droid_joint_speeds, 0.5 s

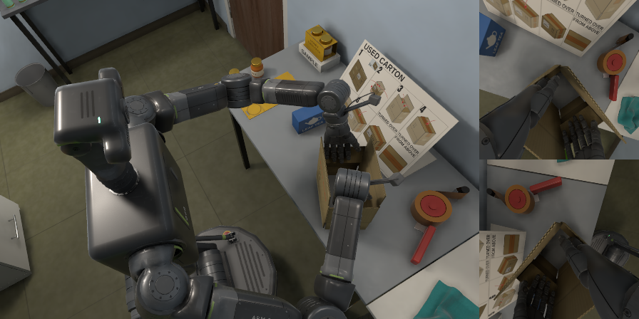R joints 65 27 -63 93 67 -81 162, 532 -15 231, 30 82 -49, -1 -51 -86, 29, tips 55 104 75, 27 143 96, 4 153 103, -17 144 98, -40 121 88. L joints 66 20 -55 75 76 -88 119, 537 9 231, -16 -85 -50, -25 -45 86, 27, tips 55 -104 74, 26 -142 97, 4 -150 106, -18 -145 97, -40 -123 85. Torso joints 358. Base. Camera 224 -385 1123, 2 51 -86, 95 -27 -14

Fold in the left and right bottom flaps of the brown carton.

[0.04, -0.06, 0.03, -0.04, 0.03, -0.02, 0.01, 0.69, 0.000, 0.000, 0.000, 0.000, 0.000, 0.000, -0.001, 0.000, 0.001, 0.000, 0.002, -0.003, 0.000, 0.000, 0.000, 0.03, -0.04, 0.02, 0.01, 0.03, -0.03, 0.05, 0.67, 0.000, 0.000, 0.000, 0.000, -0.001, 0.002, 0.002, -0.005, -0.008, 0.000, 0.000, 0.002, 0.000, 0.000, 0.000, 0.000, 0.000, 0.000, 0.000]
